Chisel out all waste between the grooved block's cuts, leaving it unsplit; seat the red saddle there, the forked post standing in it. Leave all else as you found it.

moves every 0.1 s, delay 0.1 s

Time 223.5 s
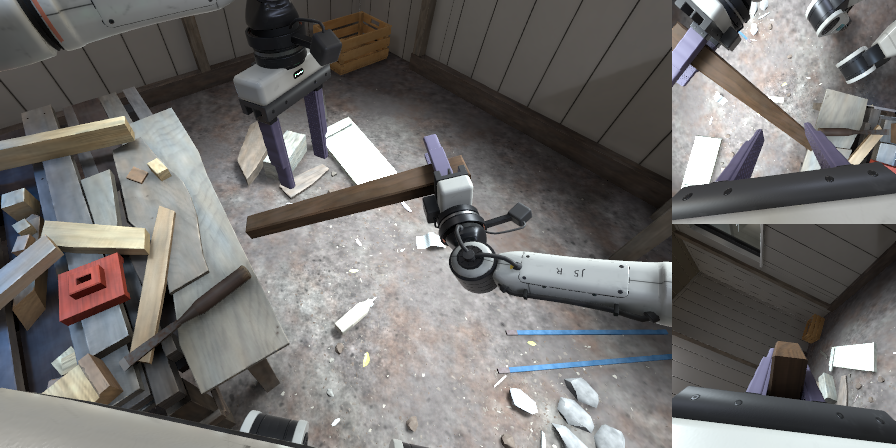C551 R547598377495500600528596502030e604561273 L489590351509599495444501417075e420525314 E510552

L518501502501482504500e521494503
L519501502501482504500e524494503
L519501502501482504500e524495502
L519501502501482504500
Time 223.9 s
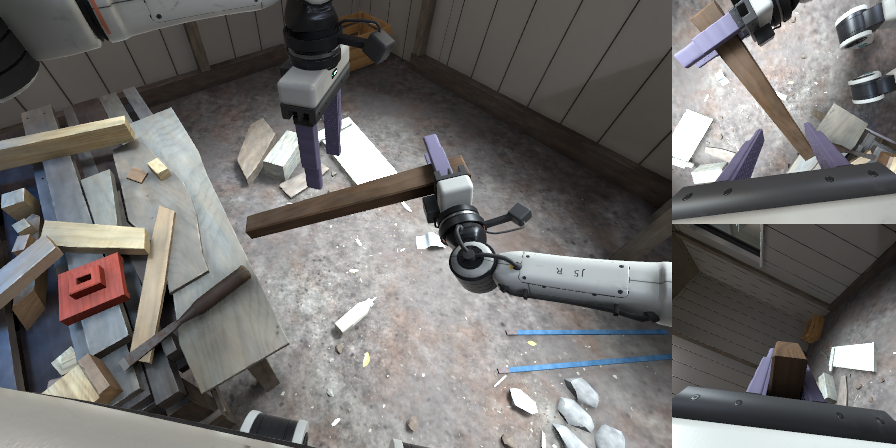C551 R547598377495500600528596502030e604561272 L496590352504600498465499406075e430523316 E510552

L519501502501482504500
L519501502502482504500
L518501502502482504500
L514501501501487503500
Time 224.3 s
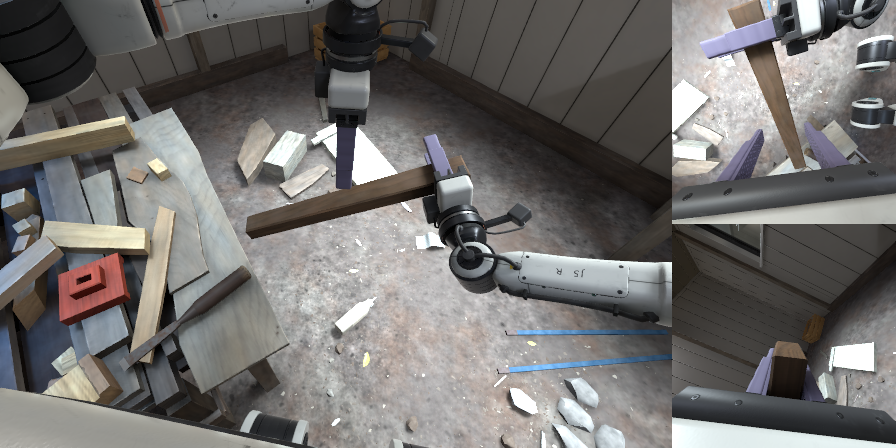C551 R547598377495500600528596502030e604562273 L506591353497600499496499400075e442522316 E510552

L507501500500494501500
hold
L500499500
hold
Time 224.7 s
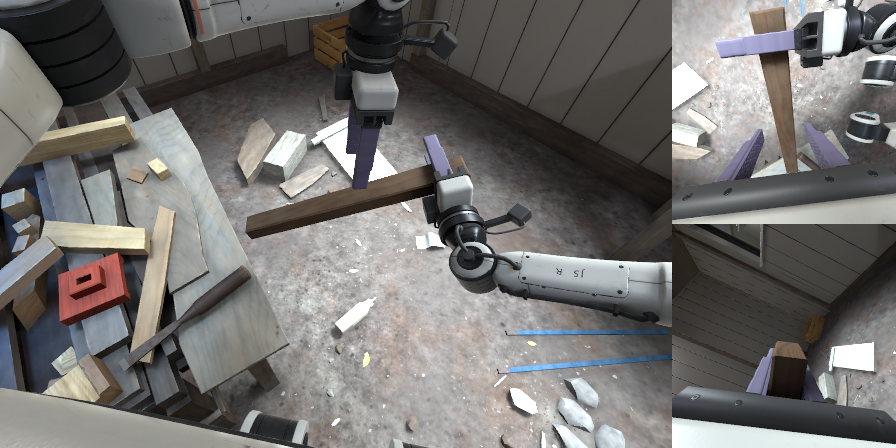C551 R547598377495500600527596502030e604562273 L509591354495600499508500400075e448523316 E510552

L500510500
L499528499500500498500
L499537499500500497500
L499532499500500497500e493515502
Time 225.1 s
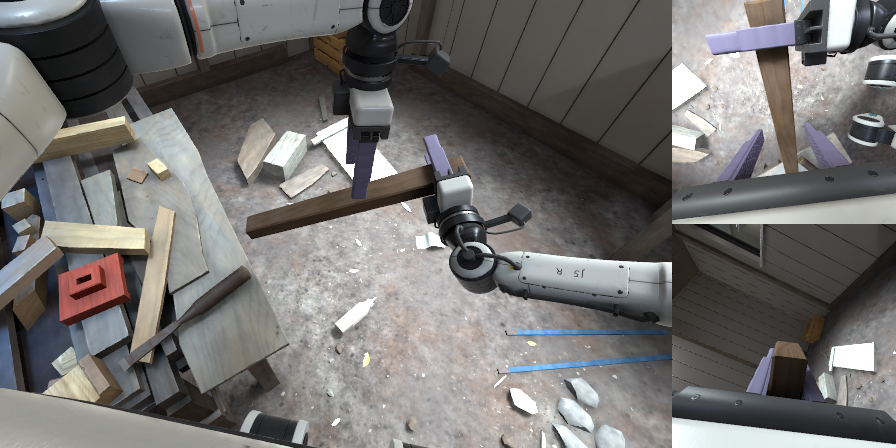C551 R547598377495500600527596502030e604562272 L509599353496600499508500400075e447526316 E510552

L500525499e498510501
L499521500
L500515500
hold
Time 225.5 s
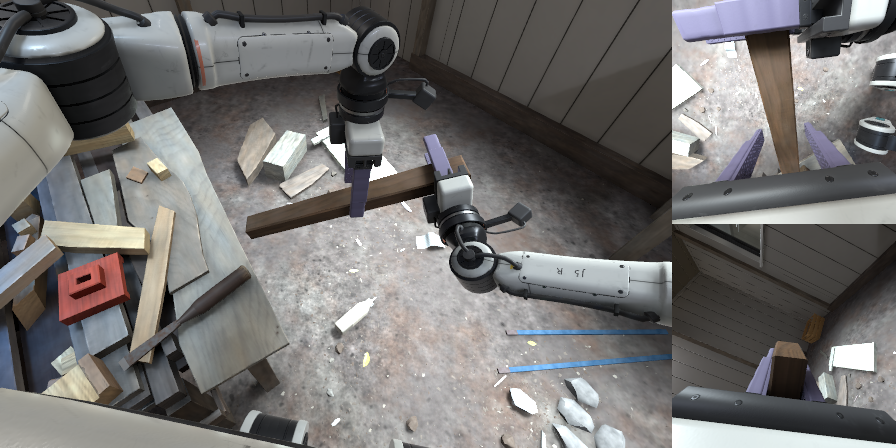C551 R547598377495500600528596502030e604561272 L509608353498600499508499400075e446531316 E510552

hold
L500499500
L500499500500500500460
L500500500500500500460
L500500500500500500460
hold
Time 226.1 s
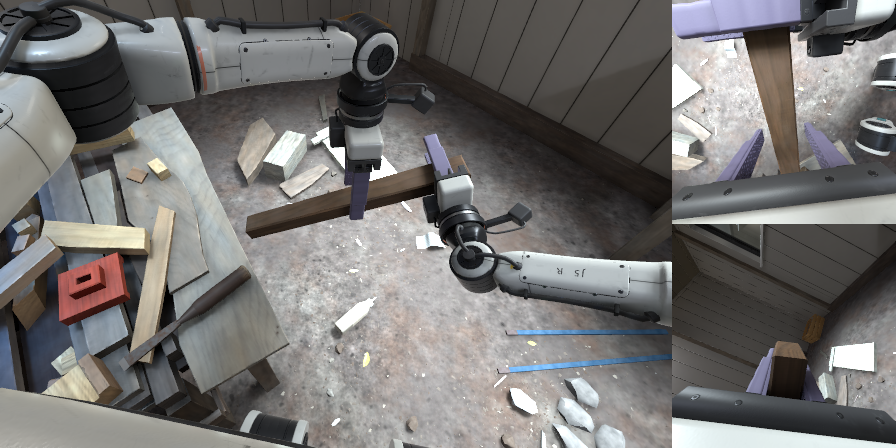C551 R547598377495500600528596502030e604561273 L509610353498600499508499400075e446532317 E510552

hold
L500499500500500500460
L500499500500500500490
L500500500500500500490
L500500500500500500490
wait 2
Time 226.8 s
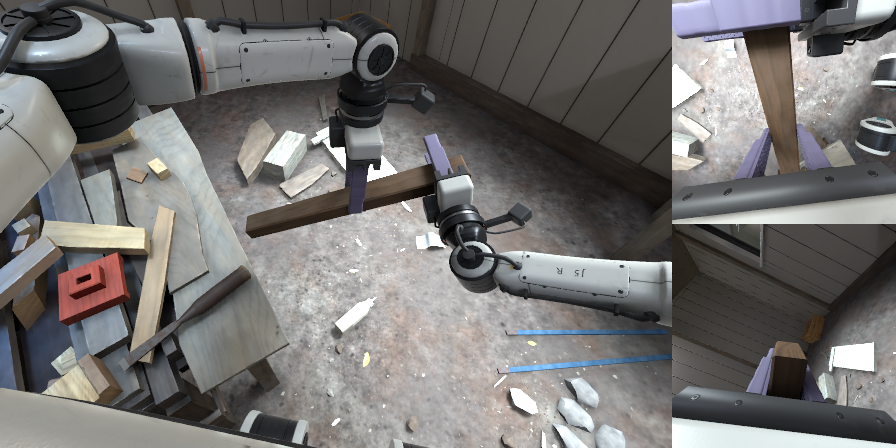C551 R547598377495500600527596502030e604561273 L509610353498600499508499400046e446532316 E510552

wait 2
R500500500500500500540
R500500500500500500540
R500500500500500501540
R500500500499500502540
R500502499499500501528
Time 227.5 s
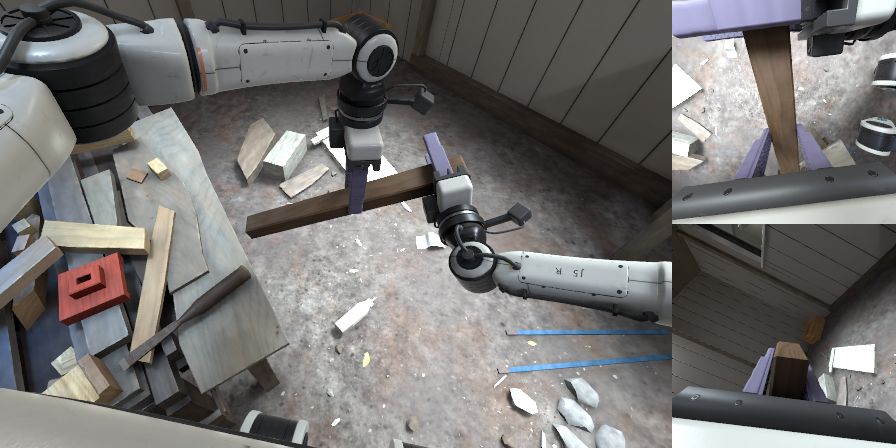C551 R547598377495499600528596502047e604561273 L509611353498600499508499400046e446532317 E510552

hold
hold
R500500500
hold
